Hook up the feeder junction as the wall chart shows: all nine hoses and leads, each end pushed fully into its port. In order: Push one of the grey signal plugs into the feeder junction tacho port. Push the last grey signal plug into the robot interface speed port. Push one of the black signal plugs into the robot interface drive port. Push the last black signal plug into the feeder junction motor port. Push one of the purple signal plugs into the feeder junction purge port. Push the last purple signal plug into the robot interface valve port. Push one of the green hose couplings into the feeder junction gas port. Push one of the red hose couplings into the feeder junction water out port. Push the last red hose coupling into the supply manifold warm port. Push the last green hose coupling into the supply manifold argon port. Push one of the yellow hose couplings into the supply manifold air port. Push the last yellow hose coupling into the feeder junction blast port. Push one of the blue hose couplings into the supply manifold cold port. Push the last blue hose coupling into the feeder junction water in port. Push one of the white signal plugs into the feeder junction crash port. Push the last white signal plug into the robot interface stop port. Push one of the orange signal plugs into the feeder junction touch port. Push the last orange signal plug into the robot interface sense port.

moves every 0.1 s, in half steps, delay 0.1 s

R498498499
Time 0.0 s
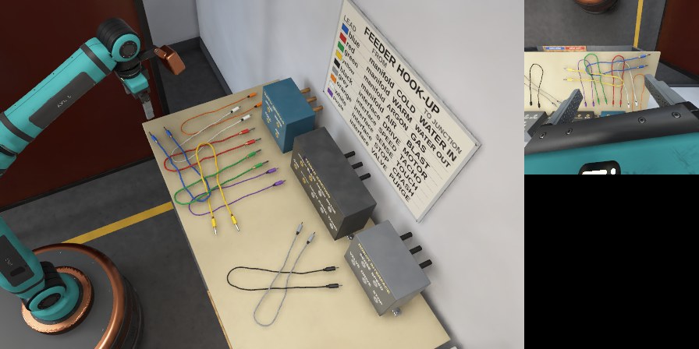C558 R417737456500600500439500579110

E510501
E531503
E552506
E559507
E544505
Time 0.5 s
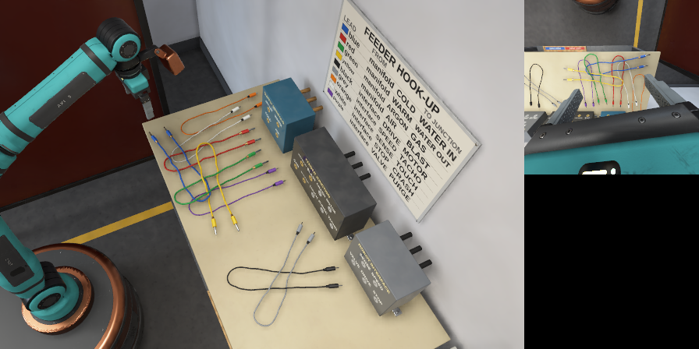C558 R417737456500600500439500579110

hold
hold
hold
hold
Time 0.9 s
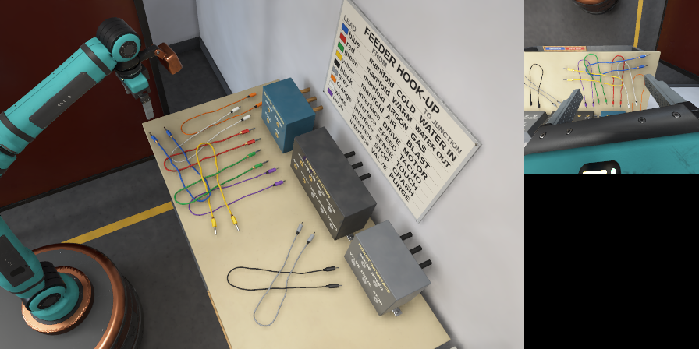C558 R417737456500600500439500579110

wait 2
R522500482504502495500
R550504465507504491500
R591510439515506481500
R622516420522508471500
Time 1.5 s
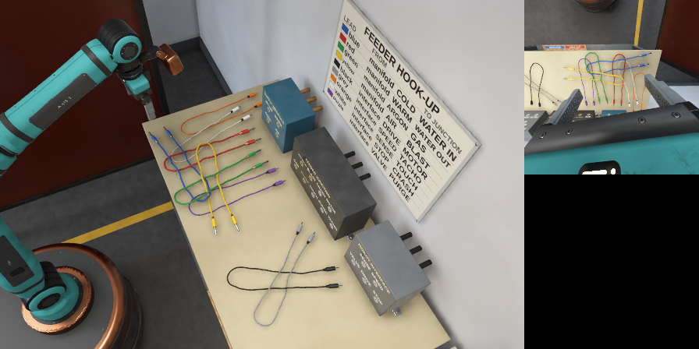C558 R420737454502600501439500579110

R647518405527512460500
R659516396531516451500
R666516392534518446500
R669514391535518442500
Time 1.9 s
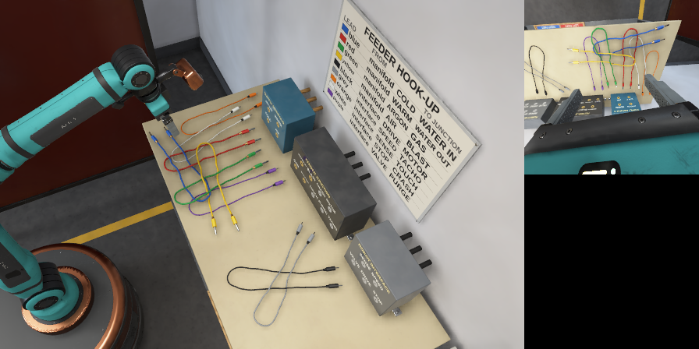C558 R440740441518597514444499583110

R669512390535518439500
R669510390531518439500
R664510390526518444500
R653508393524516449500
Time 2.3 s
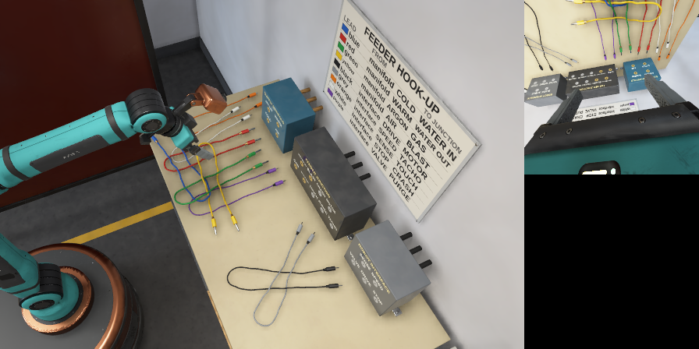C558 R467743425547584528451499587110

R627508409516512461500
R597506428512510472500
R559502455506506483500
hold
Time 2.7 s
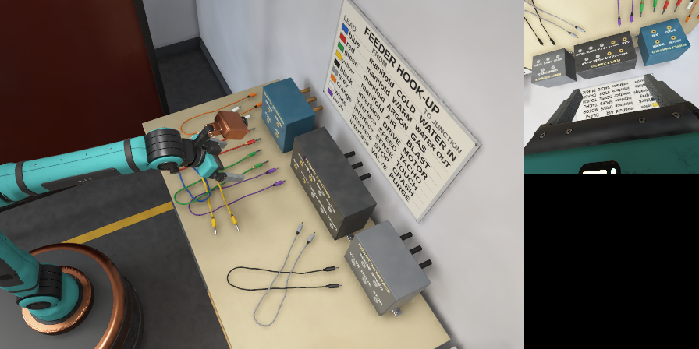C558 R488744410566568532457499590110

R510498492
hold
hold
hold
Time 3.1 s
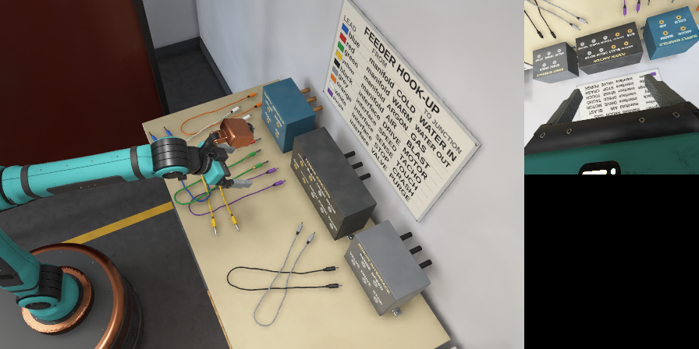C558 R492745408569565532458500591110

hold
hold
R496496500
R493494501
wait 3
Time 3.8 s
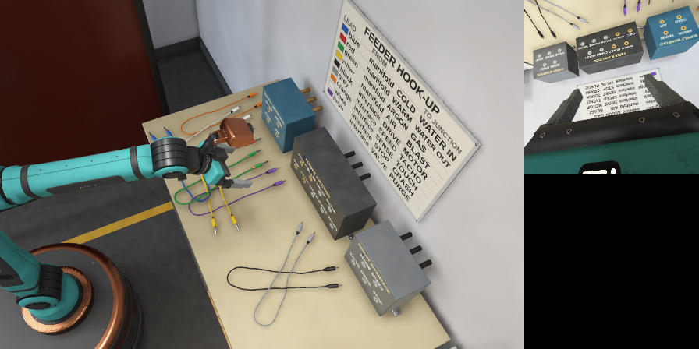C558 R492744407570564532459500591110

hold
E500505
E500526
E500558
E500592
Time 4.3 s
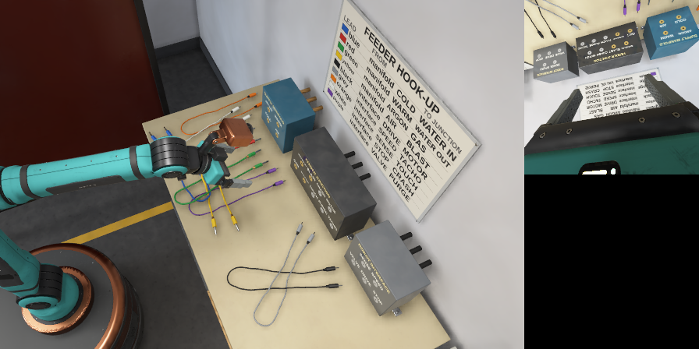C558 R492744408570564532459500591110

E500616
E500623
E500610
E500580
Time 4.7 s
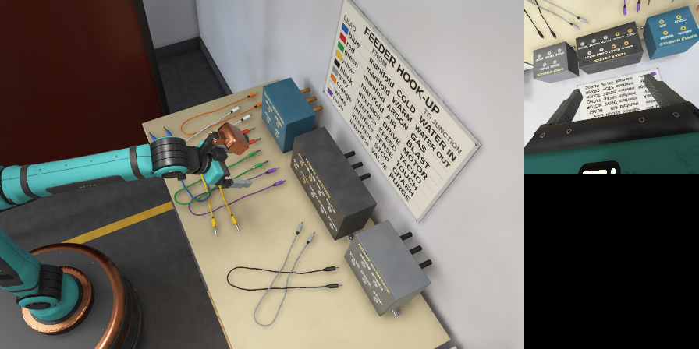C558 R492744408570564532459500591110

hold
hold
hold
hold
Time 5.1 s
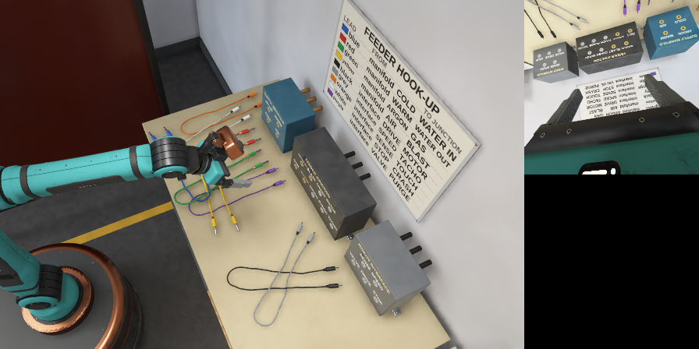C558 R492744408570564532459500591110

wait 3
R511518494
R529542485
R554580474500496500500
R573608465500490500495
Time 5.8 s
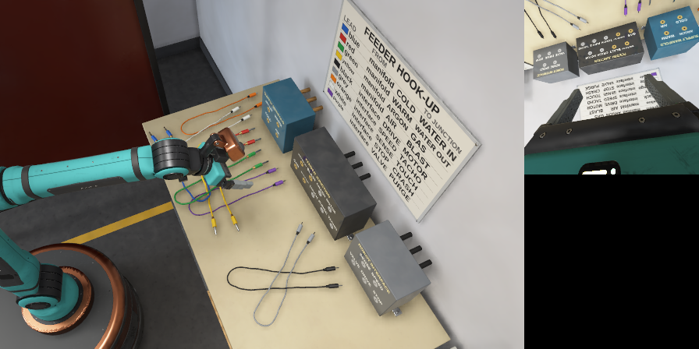C558 R494747407570564532459500591110

R586628460500482500500
R593640458500474500460
R596642457501468498462
R596644455501464498460
